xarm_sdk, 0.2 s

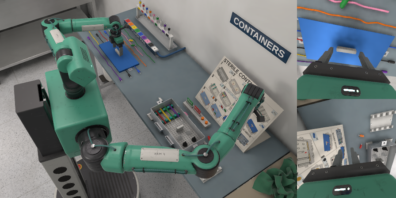R 745 -233 186, 0 0 -100, -98 -21 0, 27. L 373 619 48, 0 -1 -100, 21 -98 1, 86. Base. Camera 83 -794 1274, 21 60 -77, 94 -34 0
right.set_servo_cartesian([744.7, -232.6, 186.1, -179.8, -0.1, -78.0])
right.set_gripper_position(207)
left.set_servo_cartesian([373.5, 618.6, 48.4, 179.6, -0.1, 11.9])
left.set_gripper_position(663)
base.move(0.0, 0.0, 0.0)

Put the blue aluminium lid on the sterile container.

left.set_servo_cartesian([373.3, 619.1, 33.6, 179.5, -0.2, 11.9])
base.move(0.0, -0.2, 0.0)
